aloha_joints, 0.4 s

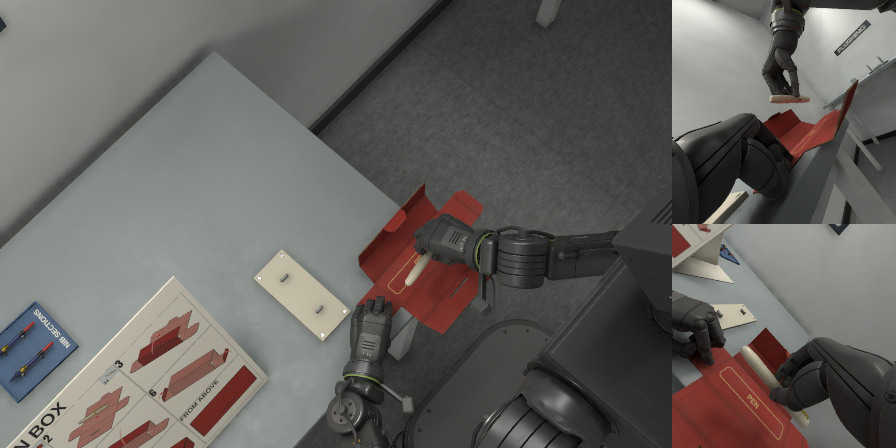R joints -4 12 -53 129 -28 -81 38, 348 8 89, 19 1 -98, 96 19 19, 8, tips 13 28 105, 18 49 106, 4 48 105, -11 44 102, -23 44 92. L joints -15 38 -27 98 -41 34 65, 348 105 7, 31 -65 -69, -42 56 -71, 0, tips 18 -37 67, 14 -43 105, 5 -37 62, -9 -34 56, -19 -33 50. Torso joints 784. Base. Camera 162 405 1467, 23 -23 -95, -74 -68 -1
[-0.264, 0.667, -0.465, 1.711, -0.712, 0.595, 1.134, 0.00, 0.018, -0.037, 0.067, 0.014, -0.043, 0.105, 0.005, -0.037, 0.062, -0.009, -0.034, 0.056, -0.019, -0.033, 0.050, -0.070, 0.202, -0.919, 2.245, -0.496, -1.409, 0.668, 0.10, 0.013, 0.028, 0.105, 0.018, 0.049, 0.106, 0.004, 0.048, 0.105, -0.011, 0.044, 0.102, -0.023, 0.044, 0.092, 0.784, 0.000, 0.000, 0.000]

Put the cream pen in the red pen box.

[-0.260, 0.663, -0.469, 1.705, -0.716, 0.593, 1.133, 0.00, 0.017, -0.037, 0.067, 0.013, -0.044, 0.105, 0.005, -0.037, 0.062, -0.009, -0.034, 0.056, -0.019, -0.033, 0.050, -0.129, 0.163, -0.851, 2.117, -0.489, -1.343, 0.678, 0.00, 0.014, 0.035, 0.103, 0.017, 0.043, 0.104, 0.004, 0.048, 0.105, -0.011, 0.044, 0.102, -0.023, 0.044, 0.092, 0.783, 0.000, 0.000, 0.000]
